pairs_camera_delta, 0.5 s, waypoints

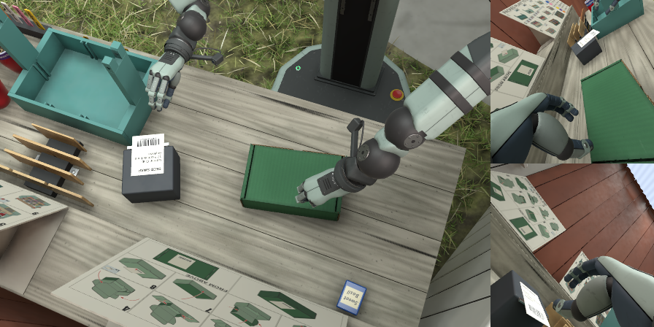R -188 -132 1115, -26 92 29, -30 21 -93, 29, tips 13 17 105, 20 59 106, 5 59 105, -8 34 56. L 150 56 1014, 12 24 96, 94 -34 -3, 41, tips 13 -13 105, 20 -66 105, 6 -66 105, -8 -34 56. Base. Camera 1111, -10 -36 -93

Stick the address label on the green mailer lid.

R: position x=-5 y=+0 z=+2 rotation rx=+0.1 ry=+0.0 rz=-0.1 grip=-2 thumb thumb_x=+0 thumb_y=+3 thumb_z=+0 index index_x=+0 index_y=-2 index_z=+0 middle middle_x=+0 middle_y=+0 middle_z=+0 ring ring_x=+0 ring_y=+0 ring_z=-1 | L: position x=+0 y=+0 z=+0 grip=-1 thumb thumb_x=+1 thumb_y=+0 thumb_z=+0 index index_x=+0 index_y=-1 index_z=+0 middle middle_x=+0 middle_y=+1 middle_z=+0 ring ring_x=+0 ring_y=-1 ring_z=-1 | base forward=-1 left=+0 turn_left=+0.0
